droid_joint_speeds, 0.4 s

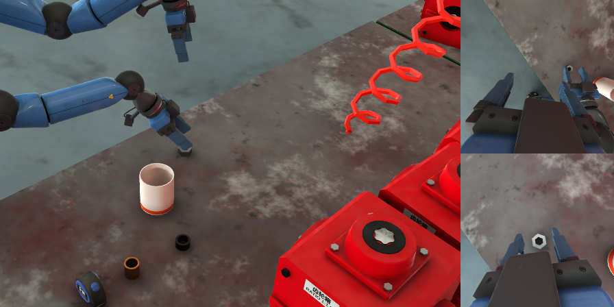R joints -30 53 41 -16 -57 25, 770 120 60, 64 10 -77, 15 -99 0, 59. L joints 6 64 60 1 -112 -5, 750 282 242, 22 0 -98, 0 -100 0, 94. Torso joints 629. Camera 868 -1159 1139, 2 75 -66, 100 4 7

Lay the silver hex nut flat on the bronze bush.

[-0.01, 0.04, -0.29, -0.08, 0.22, 0.14, 0.37, 0.00, 0.00, 0.00, 0.00, 0.00, 0.00, 0.00, 0.000]
